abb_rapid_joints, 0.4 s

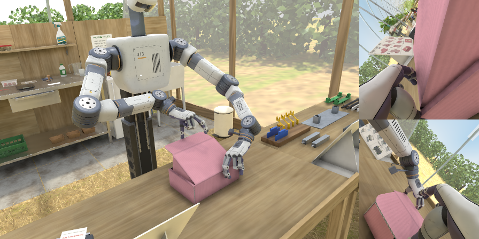R joints 62 34 -98 127 -1 -71 77, 451 7 198, 35 11 -93, 80 48 36, 96, tips 15 -15 122, 24 106 124, 7 107 125, -10 41 66, -21 39 60. L joints 53 23 -73 53 118 -42 -99, 644 59 62, 30 -24 -92, 1 97 -25, 68, tips 15 -5 124, 23 -88 125, 6 -88 125, -10 -40 66, -21 -39 60. Torso joints 818. Base. Camera 1262 -624 669, -77 53 -36, 59 81 -7
T_ROB_R: MoveAbsJ [61.7,33.5,-98.4,127.3,-1.0,-71.0,77.3], vmax, fine, tool0;
T_ROB_R: g_MoveTo 96.0;
T_ROB_R: Set_thumb [15.4,-14.8,122.1];
T_ROB_R: Set_index [23.8,105.9,124.2];
T_ROB_R: Set_middle [6.7,106.6,125.5];
T_ROB_R: Set_ring [-10.2,40.7,66.1];
T_ROB_R: Set_little [-21.1,38.9,59.8];
T_ROB_L: MoveAbsJ [53.2,22.9,-72.6,52.7,118.1,-42.0,-99.0], vmax, fine, tool0;
T_ROB_L: g_MoveTo 67.6;
T_ROB_L: Set_thumb [15.1,-5.3,124.2];
T_ROB_L: Set_index [23.2,-88.0,125.3];
T_ROB_L: Set_middle [6.3,-87.8,125.5];
T_ROB_L: Set_ring [-10.2,-39.8,66.4];
T_ROB_L: Set_little [-21.2,-38.7,60.1];
Set_torso [818.2];
Set_base [0.0,0.0,0.0];

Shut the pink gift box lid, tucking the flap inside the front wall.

T_ROB_R: MoveAbsJ [56.3,32.5,-103.1,129.1,-15.8,-76.0,79.7], vmax, fine, tool0;
T_ROB_R: Set_thumb [14.7,-12.2,123.7];
T_ROB_R: Set_index [23.7,106.0,124.3];
T_ROB_R: Set_middle [6.7,106.7,125.4];
T_ROB_R: Set_ring [-10.3,40.6,66.1];
T_ROB_R: Set_little [-21.5,38.6,59.9];
T_ROB_L: MoveAbsJ [53.2,22.8,-72.6,52.7,118.1,-42.1,-99.1], vmax, fine, tool0;
T_ROB_L: g_MoveTo 68.0;
T_ROB_L: Set_thumb [15.3,-5.0,124.0];
T_ROB_L: Set_index [24.1,-87.8,126.0];
T_ROB_L: Set_middle [6.2,-87.4,125.6];
T_ROB_L: Set_ring [-10.3,-39.8,66.5];
T_ROB_L: Set_little [-20.8,-38.7,60.1];
Set_base [0.0,0.1,0.0];
